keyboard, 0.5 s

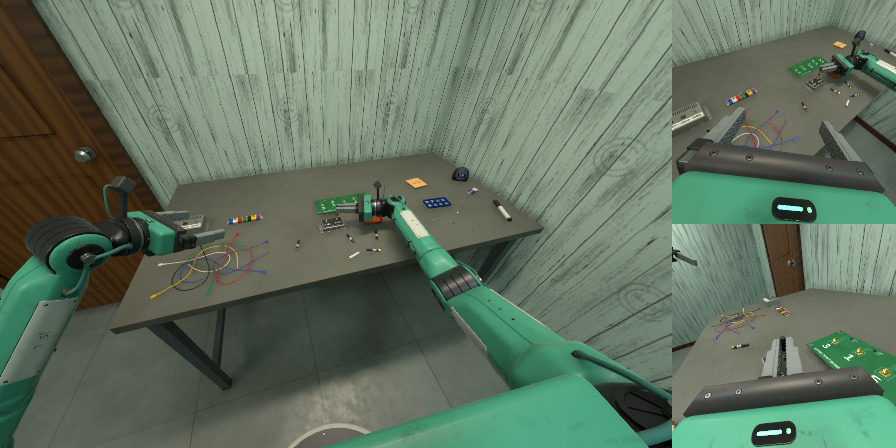R 14 515 685, -99 9 9, 9 1 100, 8. L -319 347 398, 37 49 79, 88 8 -47, 110. Camera 592, 0 66 76, 100 0 0

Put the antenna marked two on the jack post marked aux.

R> a1 f9 x7
